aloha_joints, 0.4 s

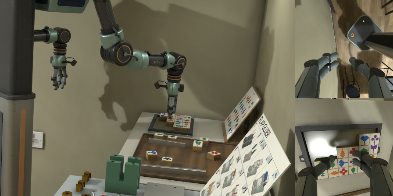R joints 17 0 71 6 -81 -43, 535 -209 71, 12 11 -99, 72 67 16, 42, tips 0 -30 145, 12 29 147, -12 29 147. L joints -37 -3 129 -3 -93 33, 221 230 118, 0 0 -100, -82 -58 0, 25, tips 0 22 145, 12 -21 146, -12 -21 146. Torso joints 894. Base. Camera -864 -1630 560, 65 73 -21, 76 -64 9
[-0.638, -0.060, 2.256, -0.051, -1.620, 0.575, 0.20, 0.000, 0.022, 0.145, 0.012, -0.021, 0.146, -0.012, -0.021, 0.146, 0.293, -0.007, 1.240, 0.101, -1.412, -0.756, 0.34, 0.000, -0.030, 0.145, 0.012, 0.029, 0.147, -0.012, 0.029, 0.147, 0.894, 0.000, 0.000, 0.000]

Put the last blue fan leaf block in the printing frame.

[-0.640, -0.062, 2.258, -0.053, -1.618, 0.574, 0.21, 0.000, 0.023, 0.145, 0.012, -0.021, 0.146, -0.012, -0.021, 0.146, 0.142, 0.091, 1.469, 0.189, -1.515, -0.797, 0.36, 0.000, -0.032, 0.145, 0.012, 0.031, 0.147, -0.012, 0.031, 0.147, 0.894, 0.000, 0.000, 0.000]
